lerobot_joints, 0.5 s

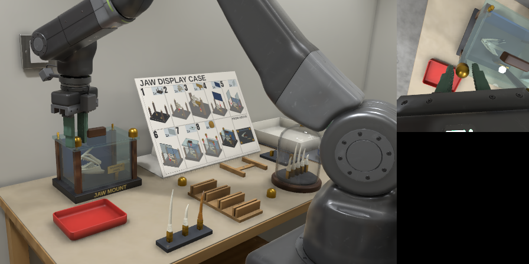R joints -22 52 62 0 63 -7, 666 170 155, 3 2 -100, 47 -88 0, 34. Torso joints 494. Base. Camera -178 545 436, 72 -64 -27, -66 -75 4
{"j1.pos": -21.6, "j2.pos": 52.4, "j3.pos": 62.4, "j4.pos": 0.2, "j5.pos": 63.0, "j6.pos": -6.7, "grip.pos": 31, "t1.pos": 493.8, "forward.pos": 0.0, "left.pos": 0.0, "turn_left.pos": 0.0}

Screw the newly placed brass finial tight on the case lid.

{"j1.pos": -21.7, "j2.pos": 53.5, "j3.pos": 60.3, "j4.pos": -0.1, "j5.pos": 66.3, "j6.pos": -49.3, "grip.pos": 31, "t1.pos": 493.8, "forward.pos": 0.0, "left.pos": 0.0, "turn_left.pos": 0.0}
